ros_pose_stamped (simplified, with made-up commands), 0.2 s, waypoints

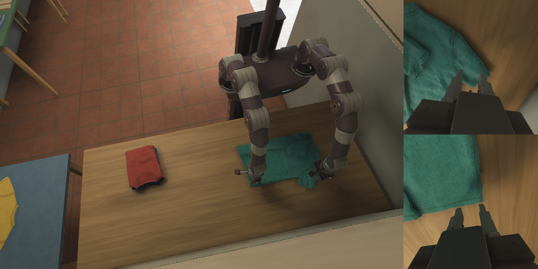R 478 -167 870, 0 0 -100, 100 -4 0, 36. L 535 173 888, -1 0 -100, 100 -1 -1, 36. Base. Camera 737 -412 2073, -44 2 -90, 20 98 -7
right_pose: {position: {x: 0.4782, y: -0.1672, z: 0.8702}, orientation: {x: -0.719, y: -0.695, z: 0.001, w: 0.002}}
right_gripper: {position: 0.0356}
left_pose: {position: {x: 0.5348, y: 0.1734, z: 0.8880}, orientation: {x: -0.710, y: -0.704, z: 0.002, w: 0.002}}
left_gripper: {position: 0.0356}
base: {forward: 0.0000, left: 0.0000, turn_left: 0.000}

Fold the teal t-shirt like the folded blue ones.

right_pose: {position: {x: 0.4815, y: -0.1589, z: 0.8652}, orientation: {x: -0.713, y: -0.701, z: 0.002, w: 0.003}}
left_pose: {position: {x: 0.5633, y: 0.1614, z: 0.8770}, orientation: {x: -0.713, y: -0.701, z: 0.001, w: 0.000}}
base: {forward: 0.0004, left: -0.0003, turn_left: -0.001}
